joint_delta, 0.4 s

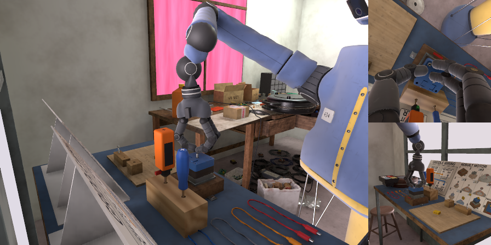R joints 125 25 -113 120 -66 30 32, 595 -35 116, -11 3 -99, -87 47 11, 4, tips 0 -15 157, 15 14 160, -15 10 159. Torso joints 519. Base. Camera 686 665 401, -6 -96 -26, -100 7 0

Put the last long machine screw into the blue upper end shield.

R522501506494493528495511t500494501i500505500m500509501
